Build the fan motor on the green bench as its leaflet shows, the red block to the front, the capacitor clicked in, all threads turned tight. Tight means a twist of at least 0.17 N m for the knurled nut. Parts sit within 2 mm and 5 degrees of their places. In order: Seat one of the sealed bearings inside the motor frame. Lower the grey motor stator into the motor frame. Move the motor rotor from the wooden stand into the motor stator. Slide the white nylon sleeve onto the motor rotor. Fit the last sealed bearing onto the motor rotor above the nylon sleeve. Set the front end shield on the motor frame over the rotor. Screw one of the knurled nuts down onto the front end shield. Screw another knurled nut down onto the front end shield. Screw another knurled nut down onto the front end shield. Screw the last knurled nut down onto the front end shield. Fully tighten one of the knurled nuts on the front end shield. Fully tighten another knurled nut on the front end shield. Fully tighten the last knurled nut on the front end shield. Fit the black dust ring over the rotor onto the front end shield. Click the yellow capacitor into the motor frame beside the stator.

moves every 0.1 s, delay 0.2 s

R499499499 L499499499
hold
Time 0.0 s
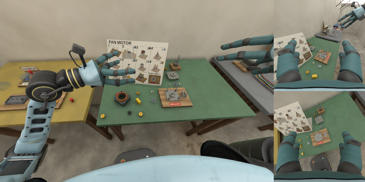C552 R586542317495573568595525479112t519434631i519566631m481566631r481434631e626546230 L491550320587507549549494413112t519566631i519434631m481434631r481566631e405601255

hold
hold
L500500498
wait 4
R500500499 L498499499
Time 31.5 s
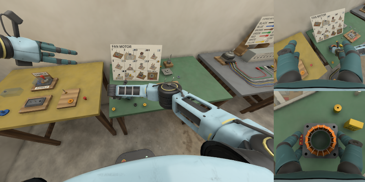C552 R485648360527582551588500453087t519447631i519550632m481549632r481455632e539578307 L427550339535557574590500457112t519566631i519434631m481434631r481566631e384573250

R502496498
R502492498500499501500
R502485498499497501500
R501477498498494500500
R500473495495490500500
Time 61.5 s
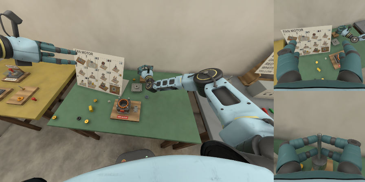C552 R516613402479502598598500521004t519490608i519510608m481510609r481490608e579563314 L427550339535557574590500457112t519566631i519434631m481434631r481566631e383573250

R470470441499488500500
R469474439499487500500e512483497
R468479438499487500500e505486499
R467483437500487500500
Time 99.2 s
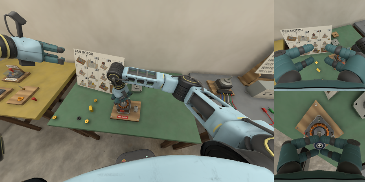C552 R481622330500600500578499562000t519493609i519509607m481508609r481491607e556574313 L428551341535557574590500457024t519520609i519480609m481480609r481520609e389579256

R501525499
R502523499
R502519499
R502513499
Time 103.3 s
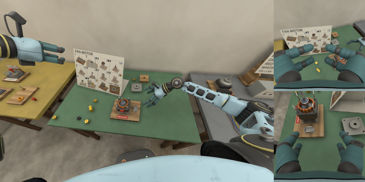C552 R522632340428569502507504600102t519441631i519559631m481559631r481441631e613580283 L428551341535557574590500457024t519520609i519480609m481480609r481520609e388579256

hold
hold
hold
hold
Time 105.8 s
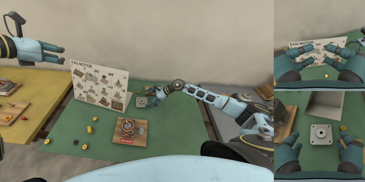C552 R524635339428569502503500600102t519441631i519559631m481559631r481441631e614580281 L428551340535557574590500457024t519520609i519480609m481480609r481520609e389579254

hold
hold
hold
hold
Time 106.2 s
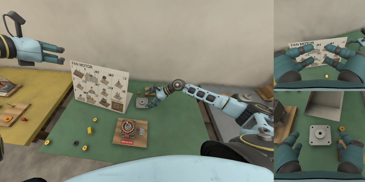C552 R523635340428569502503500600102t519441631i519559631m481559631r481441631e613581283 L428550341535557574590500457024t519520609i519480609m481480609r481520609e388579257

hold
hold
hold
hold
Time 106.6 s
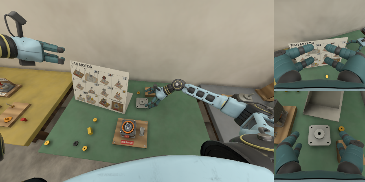C552 R523635340428569502503500600102t519441631i519559631m481559631r481441631e613581282 L428551341535557574590500457024t519520609i519480609m481480609r481520609e389579256

hold
hold
hold
hold
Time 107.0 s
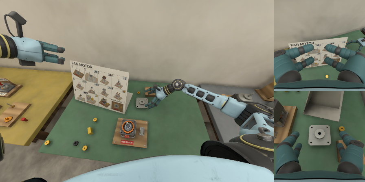C552 R523635340428569502503500600102t519441631i519559631m481559631r481441631e613581283 L428551341535557574590500457024t519520609i519480609m481480609r481520609e388579256

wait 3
R498501499500500495500
R495502499500500489500
R489505499499499479500
R484507500499499470500
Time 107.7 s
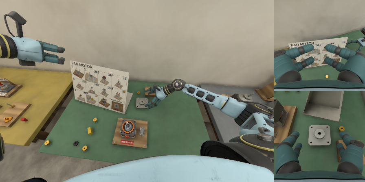C552 R523635340429570502503500600102t519441631i519559631m481559631r481441631e613581283 L428551341535557574590500457024t519520609i519480609m481480609r481520609e388579256

R480509501499500463500
R479511502500500458500
R480512502500500458500
R481513502501500460500
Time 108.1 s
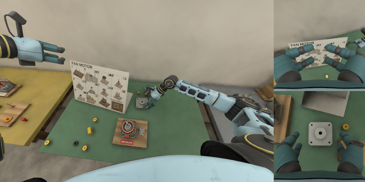C552 R519639340454589499502501600102t519441631i519559631m481559631r481441631e602582295 L428551341535557574590500457024t519520609i519480609m481480609r481520609e388579256

R485516501501500468500
R490519500501500478500
R495518499501500488500
R498515499
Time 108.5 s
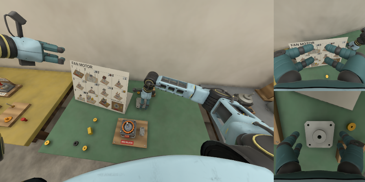C552 R514643340489599499502501600102t519441631i519559631m481559631r481441631e587583303 L428551341535557574590500457024t519520609i519480609m481480609r481520609e389579256

R500510499
R501505499500500499500
R501502499
hold
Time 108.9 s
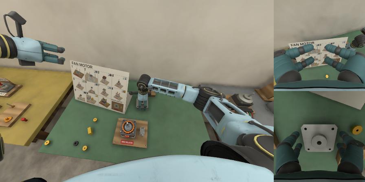C552 R513648340500600500502500600102t519441631i519559631m481559631r481441631e581585305 L428551341535557574590500457024t519520609i519480609m481480609r481520609e389579256

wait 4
R501500499
hold
hold
Rt500505500i500494500m500495500r500506500
hold
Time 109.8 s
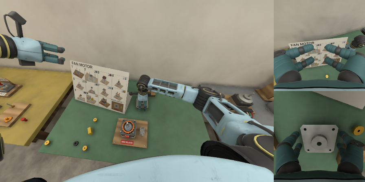C552 R513649340500600500502500600102t519441631i519559631m481559631r481441631e581585305 L428551341535557574590500457024t519520609i519480609m481480609r481520609e389579256

Rt500505500i500494500m500495500
Rt500505500i500494500m500495500r500505500
Rt500505500i500494500m500495500r500505500
Rt500505500i500494500m500495500r500506500
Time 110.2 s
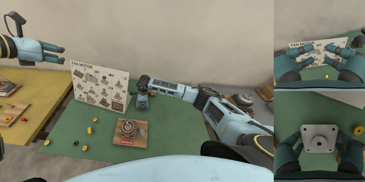C552 R513649340500600500502500600091t519446631i519553631m481554631r481447631e581585305 L428551341535557574590500457024t519520609i519480609m481480609r481520609e389579256

Rt500502500i500499500m500495500r500501500
Ri500497500m500498500r500502500
Rt500508501i500486501m500488501r500513501
Rt500515500i500476500m500478500r500524500
Rt500519500i500470499m500471499r500530499
hold
hold
Ri500470498
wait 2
R501496499
R503493499
R509490499
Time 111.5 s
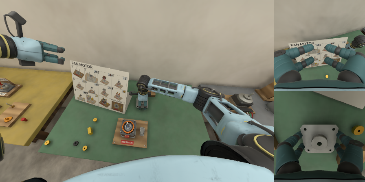C552 R513649340500600500502500600082t519451631i519549631m481549631r481451631e581585305 L428551341535557574590500457024t519520609i519480609m481480609r481520609e389579256

R516487499
R522481497
R523472494
R516458489500501500500
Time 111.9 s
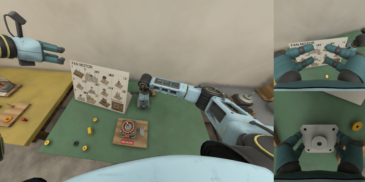C552 R516646340500600500502500600082t519451631i519549631m481549631r481451631e583584305 L428551341535557574590500457024t519520609i519480609m481480609r481520609e389579256

R506445482500502500500
R493434474
R484429467500502500500
R476429459500502500500e487477516
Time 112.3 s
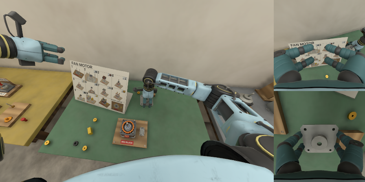C552 R520631336500600500503500600082t519451631i519549631m481549631r481451631e590578305 L428551341535557574590500457024t519520609i519480609m481480609r481520609e388579256

R470434452499503500500e481466521
R465443445e474457524
R462453439499503500500e468455523
R459468434e459465520
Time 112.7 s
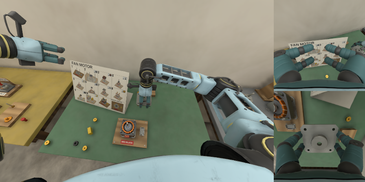C552 R513612325499600501506499600082t519451631i519549631m481549631r481451631e588572309 L428551341535557574590500457024t519520609i519480609m481480609r481520609e389579256

R458483432499503500500e451473516
R461503435e451483512
R466518444499502500500
R475528458
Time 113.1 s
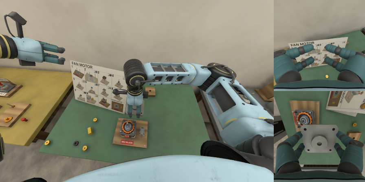C552 R500603305500600501508499600082t519451631i519549631m481549631r481451631e577561315 L428551341535557574590500457024t519520609i519480609m481480609r481520609e389579256

R484530472
R492526484
R497519491
R500511496
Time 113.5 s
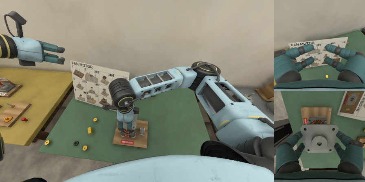C552 R492610293500600500510500600082t519451631i519549631m481549631r481451631e565561317 L428551341535557574590500457024t519520609i519480609m481480609r481520609e389579256

hold
hold
hold
hold
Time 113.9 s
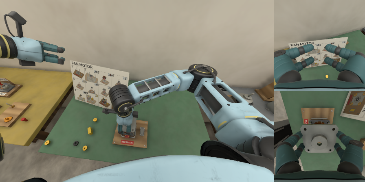C552 R491614292500600500510500600082t519451631i519549631m481549631r481451631e564563317 L428551341535557574590500457024t519520609i519480609m481480609r481520609e389579256

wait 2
R500500499500501499500
R500501499
R500503499500500498500
R500505499
R501506499
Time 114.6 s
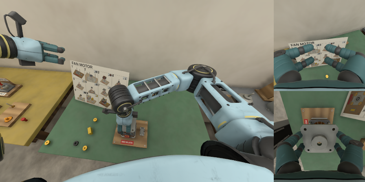C552 R491615292500600500510500599082t519451631i519549631m481549631r481451631e563563317 L428551341535557574590500457024t519520609i519480609m481480609r481520609e389579256

R501507499
R501507499
R501507499
R501507499
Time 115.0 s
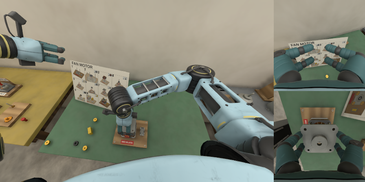C552 R491617292502600500510500600082t519451631i519549631m481549631r481451631e563564317 L428551341535557574590500457024t519520609i519480609m481480609r481520609e389579256

R501507499
R501507499
R501507499
R501507499
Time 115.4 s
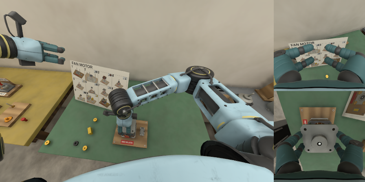C552 R491619292502600500510500600082t519451631i519549631m481549631r481451631e562565316 L428551341535557574590500457024t519520609i519480609m481480609r481520609e389579256

R501506499
R501504499
R501502499
hold
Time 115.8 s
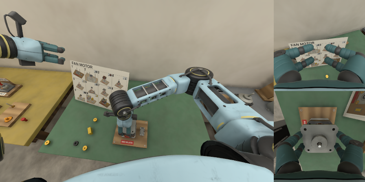C552 R491622291502600500510500600082t519451631i519549631m481549631r481451631e562566316 L428551341535557574590500457024t519520609i519480609m481480609r481520609e389579256

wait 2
R501501499
R501503499
R501506499
R501509499
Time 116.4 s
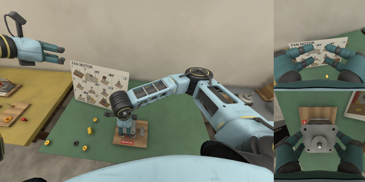C552 R491622291502600500510500600082t519451631i519549631m481549631r481451631e563566316 L428551341535557574590500457024t519520609i519480609m481480609r481520609e389579256

R501512499
R501513499
R501512499
R501510499
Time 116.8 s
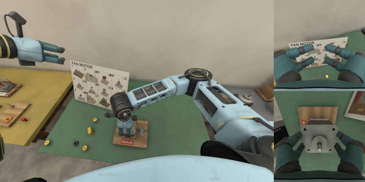C552 R491625291502600500510500600082t519451631i519549631m481549631r481451631e563567316 L428551341535557574590500457024t519520609i519480609m481480609r481520609e389579256

R501508499
hold
R501503499
hold
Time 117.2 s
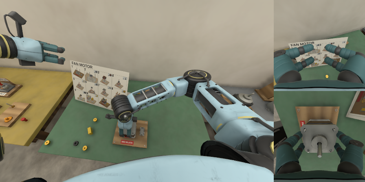C552 R491628291502600500510500600082t519451631i519549631m481549631r481451631e563569315 L428551341535557574590500457024t519520609i519480609m481480609r481520609e389579256

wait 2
Rt500516500i500473499m500476499r500524499
Rt500508502i500484502m500485502r500515502
Rt500495502i500499503m500500503r500500503
Rt500489501i500513501m500513501r500487501
Rt500485499
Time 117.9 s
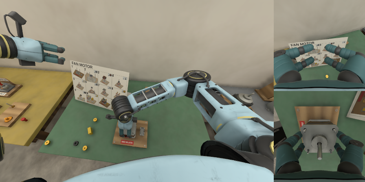C552 R491629291501600500510500600083t519451631i519550631m481550632r481450631e563569315 L428551341535557574590500457024t519520609i519480609m481480609r481520609e389579256

Ri500512499m500514498r500487498
Rt500493498i500508498r500492498
Rt500497500i500505499
Rt500498500
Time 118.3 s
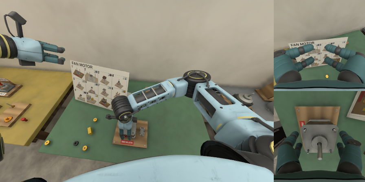C552 R491629291502600500510500600110t519436631i519562632m481563632r481438632e563569315 L428551341535557574590500457024t519520609i519480609m481480609r481520609e389579256

R501497500
R501492500
R501482500
R502470500501500501500
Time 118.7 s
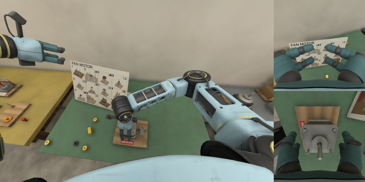C552 R491629291502600500510500600112t519434631i519566631m481565631r481435631e563569315 L428551341535557574590500457024t519520609i519480609m481480609r481520609e389579256

R504459505501500504500t500512500i500488500m500489500r500512500
R508452514501501508500
R514452527502501515500t500511500i500489500m500489500r500512500
R520458542502500522500t500510499i500490499m500490499r500511499
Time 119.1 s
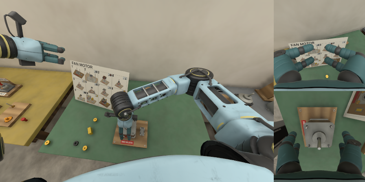C552 R492620292499600500510500600106t519439632i519561632m481561632r481439632e566564316 L428551341535557574590500457024t519520609i519480609m481480609r481520609e389579256

R525469554503500527500t500511500i500489500m500490500r500511500
R529480563504500531500t500511500i500489500m500489500r500511500
R531492568504500533500t500512500i500489500m500489500r500512500
R532501571505500533500t500512500i500489500m500489500r500512500
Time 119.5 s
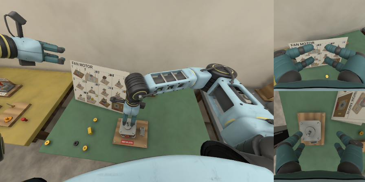C552 R495608303480598502510501599082t519451631i519550631m481550631r481451631e581561314 L428551341535557574590500457024t519520609i519480609m481480609r481520609e389579256

R533510571505501532500t500512500i500489500m500489500r500512500
R532518571505501529500t500512500i500489500m500489500r500512500
R531526570505501524500t500507500i500488500m500488500r500511500
R529533568504502518500t500505500i500493500m500490500r500505500
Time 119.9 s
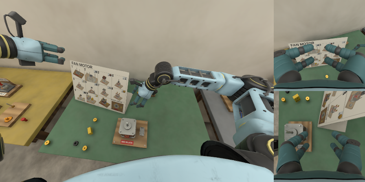C552 R504607327444583504510501600053t519467631i519536631m481537632r481466631e608565297 L428551341535557574590500457024t519520609i519480609m481480609r481520609e388579256

R527541563503502512500t500504500i500494500m500494500r500505500
R524548558t500503499i500497499m500497499r500504499
R521552550t500508498i500488497m500489497r500512497
R517553542t500501500i500498500m500498500r500501500
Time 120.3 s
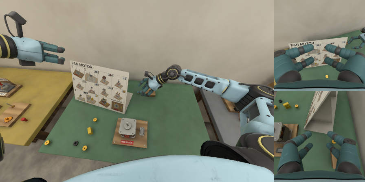C552 R512617348429570507510500599037t519474631i519527632m481526632r481474631e608571295 L428551341535557574590500457024t519520609i519480609m481480609r481520609e388579256

R512548531
R508539520t500497501
R504526511
R501514505i500501500m500501500
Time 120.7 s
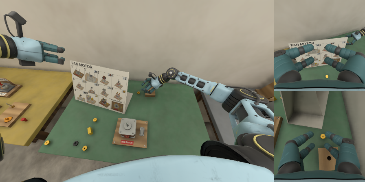C552 R518633362428569508511499599030t519477631i519523631m481523631r481477631e602578297 L428551341535557574590500457024t519520609i519480609m481480609r481520609e388579256

hold
hold
hold
hold
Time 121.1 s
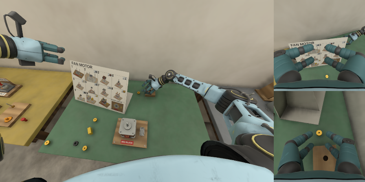C552 R519637364428569508511499599032t519476631i519524631m481524631r481476631e600579298 L428551341535557574590500457024t519520609i519480609m481480609r481520609e388579256

hold
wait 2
R499501499499500496500
R497502499499500490500
R493505499497500481500
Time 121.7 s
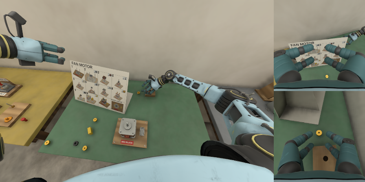C552 R518638364429570508511499599033t519476631i519525631m481524631r481476631e600579298 L428551341535557574590500457024t519520609i519480609m481480609r481520609e388579256

R489508500496500472500
R487510500496500464500
R486511501496500460500
R486512502496500459500
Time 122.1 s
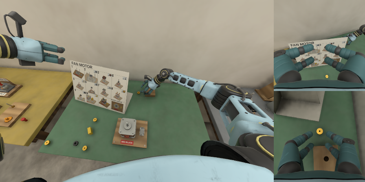C552 R516640364444583505511501599033t519476631i519525631m481524631r481476631e596577302 L428551341535557574590500457024t519520609i519480609m481480609r481520609e388579256

R487513502497500460500
R489514501498501467500
R492516500499500475500
R496515499499500485500
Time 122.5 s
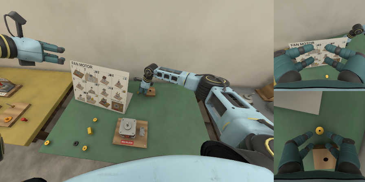C552 R513646364487599500511501599033t519476631i519525631m481524631r481476631e574572313 L428551341535557574590500457024t519520609i519480609m481480609r481520609e389579256

R499513499
hold
hold
hold
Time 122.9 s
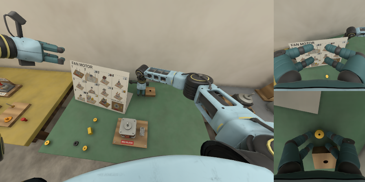C552 R512650364500600499511501599033t519476631i519525631m481524631r481476631e565573314 L428551341535557574590500457024t519520609i519480609m481480609r481520609e389579256

hold
hold
R501500499t500505500i500495500m500495500r500505500
hold
Rt500505500i500495500m500495500r500505500
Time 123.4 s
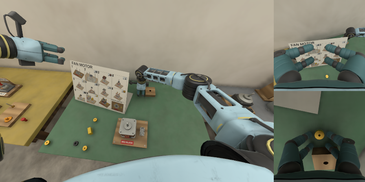C552 R512651364500600500511500599033t519476631i519525631m481524631r481476631e565573314 L428551341535557574590500457024t519520609i519480609m481480609r481520609e389579256

Rt500501500i500498500m500498500r500502500
Rt500508498i500487496m500487496r500513496
Rt500516493i500475489m500475489r500525489
Rt500521490i500468483m500469483r500531483
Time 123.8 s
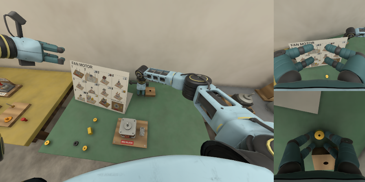C552 R512651364500600500511500599022t519481631i519519631m481518631r481482631e565573314 L428551341535557574590500457024t519520609i519480609m481480609r481520609e389579256

Rt500518492i500474487m500482490r500518490
Rt500515495i500477490m500490496r500510496
Rt500512496i500479491m500493497r500507497
Rt500511497i500481493m500495498r500505498
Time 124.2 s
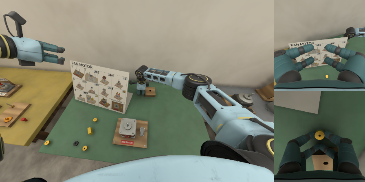C552 R512651364500600499511501599018t519483630i519518631m481505626r481495626e565573314 L428551341535557574590500457024t519520609i519480609m481480609r481520609e389579256

Rt500510497i500484494m500497499r500503499
Rt500508498i500487496m500499500r500501500
Rt500506498i500490497m500502501r500498501
Rt500504499i500492498m500504502r500496502
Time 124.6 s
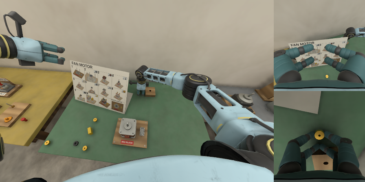C552 R512651364500600499511501599019t519483631i519518631m481506627r481494627e565573314 L428551341535557574590500457024t519520609i519480609m481480609r481520609e389579256

R501497499t500503499i500495498m500506502r500494502
R501494499t500502500i500495499m500506502r500494502
R503484498500499500500i500496499m500505502r500495502
R506470497500496500500i500495499m500503501r500497501
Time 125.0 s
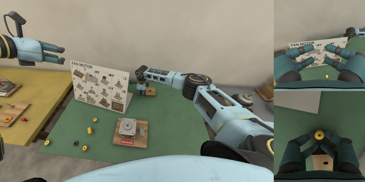C552 R512650364500600499511501599021t519482631i519519631m481511629r481489629e565573314 L428551341535557574590500457024t519520609i519480609m481480609r481520609e389579256

R512454495500492500500t500504499i500494498m500501500r500499500
R519439491500487500500t500503499i500495499e534469502
R528429488500484500500i500496499m500501500r500499500
R536425485500482500500t500502499
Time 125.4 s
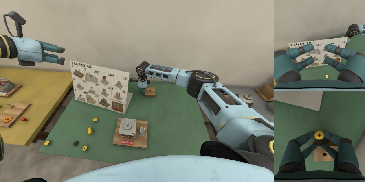C552 R514639363500600500504500600021t519482631i519519631m481514630r481486630e572567315 L428551341535557574590500457024t519520609i519480609m481480609r481520609e389579256

R542427483500481500500
R545433482499482500500t500503499i500494498m500499500r500501500
R542445483499484500500t500506499i500491497m500496499r500504499
R534460485499488499500t500508498i500488496m500493498r500507498
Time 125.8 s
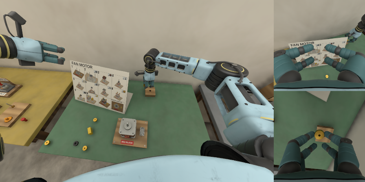C552 R524619360500600501487499599021t519481631i519519631m481514630r481486630e584559313 L428551341535557574590500457024t519520609i519480609m481480609r481520609e389579256

R524475489499492499500
Rt500505498i500491497m500498499r500502499
Rt500504499i500493498m500502501r500498501
Rt500503499i500494498m500504501r500495501
